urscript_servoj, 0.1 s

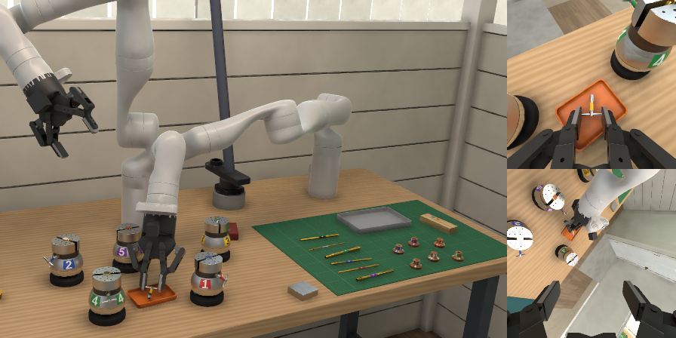R joints -27 17 78 110 -46 102 -115, 259 -572 342, 61 32 -72, 51 53 67, 85. L joints 61 85 -68 38 -78 -65 111, 375 -449 35, 46 -35 -82, -61 -79 0, 29. Camera 1543 -1055 747, -76 56 -32, 58 81 6
servoj([-0.4689, 0.2961, 1.3630, 1.9159, -0.7955, 1.7780, -2.0016]) # right
rq_move(1) # right
servoj([1.0663, 1.4793, -1.1925, 0.6610, -1.3572, -1.1392, 1.9450]) # left
rq_move(170) # left

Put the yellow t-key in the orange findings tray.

servoj([1.0650, 1.4836, -1.1889, 0.6655, -1.3528, -1.1317, 1.9373]) # left
rq_move(192) # left
